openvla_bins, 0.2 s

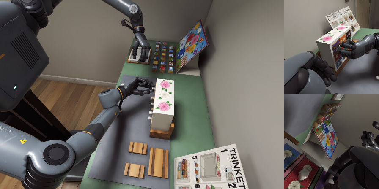R 47 -29 700, 99 12 -4, 11 -76 64, 7, tips 16 34 123, 24 58 125, 6 56 124, -14 43 56. L -25 -206 790, -30 81 50, -73 -54 43, 25, tips 17 -26 123, 25 -67 125, 6 -67 124, -13 -40 66. Base. Camera 719, 2 -64 -77

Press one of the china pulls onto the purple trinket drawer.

130 128 128 128 128 128 0 127 122 131 129 131 129 128 131 129 128 128 128 128 128 128 128 128 128 67 128 128 128 128 128 128 128 128 128 128 128 128 128 128 128
